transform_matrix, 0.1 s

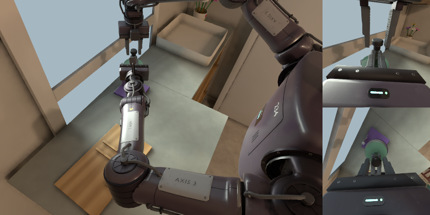R 646 -198 242, -1 0 -100, -77 -63 1, 37. L 644 -195 205, 56 -83 -9, -83 -56 0, 7. Base. Camera 269 407 757, 21 -60 -77, -88 -46 12
right matrix: 0.633 -0.774 -0.012 0.646 -0.774 -0.633 -0.002 -0.198 -0.006 0.011 -1.000 0.242; gripper: 0.037
left matrix: 0.052 -0.830 0.555 0.644 -0.074 -0.558 -0.827 -0.195 0.996 0.002 -0.091 0.205; gripper: 0.007
base: 0.000 0.000 0.000

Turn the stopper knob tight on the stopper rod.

right gripper: 0.027
left matrix: 0.052 -0.830 0.556 0.644 -0.075 -0.558 -0.826 -0.195 0.996 0.001 -0.091 0.205; gripper: 0.000
